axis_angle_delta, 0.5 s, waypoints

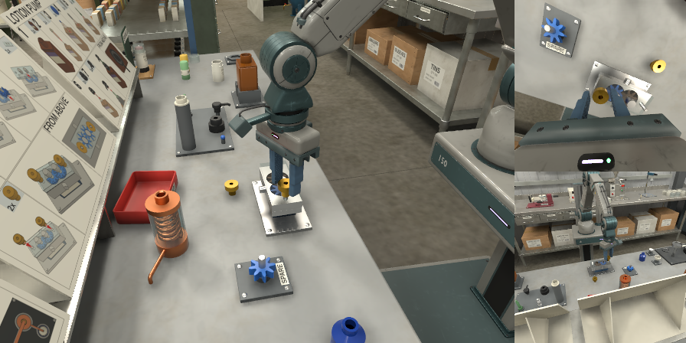R 577 73 898, 0 -1 -100, 50 -86 1, 38. Base. Camera 681 594 1296, -8 -81 -57, -99 13 -4

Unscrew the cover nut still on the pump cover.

rotation: 0.00 0.00 1.00 7.8; gripper: 0.0
base: 0.0 0.0 0.0
